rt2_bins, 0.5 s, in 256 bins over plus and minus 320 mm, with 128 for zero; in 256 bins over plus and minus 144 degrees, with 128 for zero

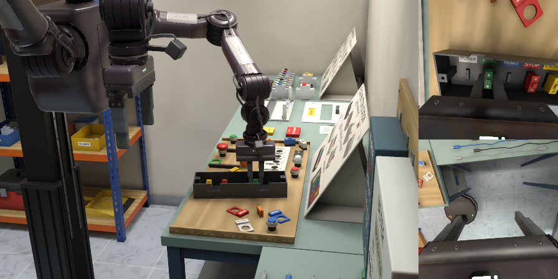R 380 -483 403, 0 0 -100, 0 -100 0, 110. L 496 96 39, 0 0 -100, -98 -19 0, 18. Base. Camera 725 -1306 711, -24 91 -35, 97 24 -4

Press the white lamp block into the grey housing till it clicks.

0 128 128 128 128 128 128 0 128 128 133 128 128 128 209 128 128 128
